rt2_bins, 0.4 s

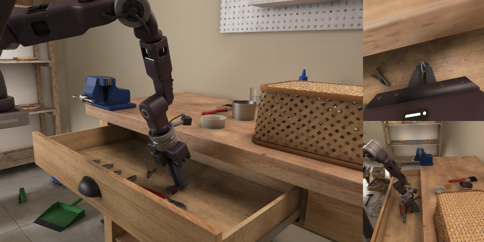R 542 -183 742, 42 0 -91, 0 -100 0, 14. Camera -33 -751 1118, 69 69 -23, 71 -71 2

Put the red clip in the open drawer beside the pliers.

0 128 128 128 128 128 128 181
